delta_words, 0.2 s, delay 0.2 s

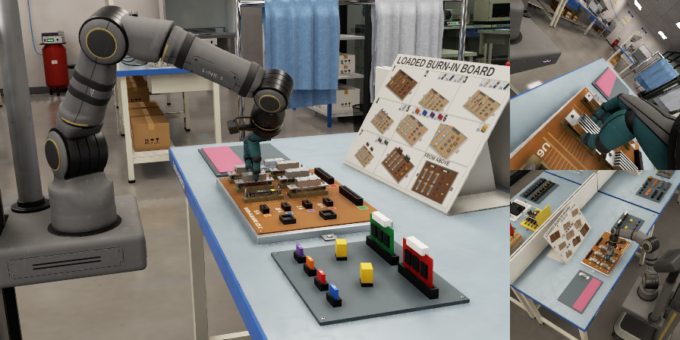R -12 333 1195, -2 100 2, -24 -3 97, 17, tips 13 25 104, 17 54 105, 3 55 105. Base. Camera 1185, -1 26 96, 100 3 0

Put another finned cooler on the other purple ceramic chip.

R down 12 tipaway 0 close 15t505535482i500476489m501487495
